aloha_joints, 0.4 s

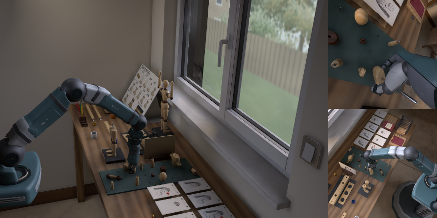R joints -18 44 86 62 117, 561 189 43, -8 54 -84, -24 -83 -51, 36, tips 15 12 124, 15 82 125, 6 43 74. Torso joints 560. Base. Camera 342 -1376 1004, 21 90 -39, 98 -21 4
[-0.317, 0.775, 1.501, 1.087, 2.044, 0.37, 0.015, 0.012, 0.124, 0.015, 0.082, 0.125, 0.006, 0.043, 0.074, 0.560, 0.000, 0.000, 0.000]

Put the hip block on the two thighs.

[-0.322, 0.834, 1.392, 1.141, 1.835, 0.37, 0.015, 0.011, 0.124, 0.015, 0.082, 0.125, 0.006, 0.043, 0.074, 0.560, 0.000, 0.000, 0.000]
